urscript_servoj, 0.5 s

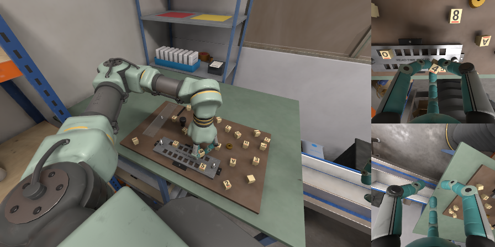R joints 108 43 -96 106 -113 113 112, 474 -213 1083, 0 0 -100, -5 100 0, 38, tips 0 -27 147, 23 14 147, -23 14 147. L joints 92 51 -92 130 -124 107 -5, 382 211 983, 1 -1 -100, 63 -77 1, 18, tips 0 20 147, 11 -6 146, -16 -10 147. Torso joints 392. Base. Head 38 43. Camera 91 51 1431, 57 45 -69, 62 -79 0
servoj([1.8805, 0.7560, -1.6682, 1.8487, -1.9788, 1.9801, 1.9540]) # right
rq_move(187) # right
set_thumb([0.000, -0.027, 0.147]) # right
set_index([0.023, 0.014, 0.147]) # right
set_middle([-0.023, 0.014, 0.147]) # right
servoj([1.6112, 0.8871, -1.6027, 2.2732, -2.1592, 1.8706, -0.0934]) # left
rq_move(222) # left
set_thumb([0.000, 0.020, 0.147]) # left
set_index([0.011, -0.006, 0.146]) # left
set_middle([-0.016, -0.010, 0.147]) # left
set_torso([0.392])
set_base([0.000, 0.000, 0.0000])
set_head([0.6650, 0.7529])

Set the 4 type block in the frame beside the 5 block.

servoj([1.8802, 0.7553, -1.6685, 1.8475, -1.9790, 1.9800, 1.9535]) # right
rq_move(186) # right
servoj([1.5033, 0.9095, -1.5087, 2.3917, -2.2327, 1.9353, 0.5264]) # left
rq_move(248) # left
set_thumb([0.000, 0.016, 0.145]) # left
set_index([0.009, -0.004, 0.145]) # left
set_middle([-0.011, -0.006, 0.144]) # left
set_base([0.000, 0.000, 0.0003])
